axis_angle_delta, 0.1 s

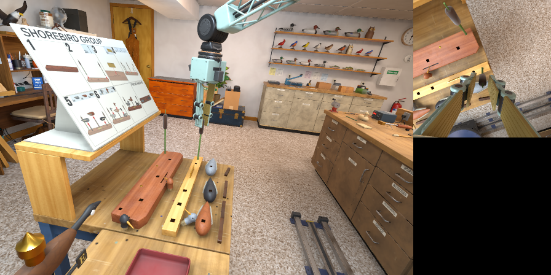R 913 -582 1006, 3 0 -100, -48 -88 -2, 31. Camera 780 215 1254, 12 -92 -37, -98 -17 9

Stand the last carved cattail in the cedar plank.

position: 0.0 0.0 0.0; gripper: 0.0
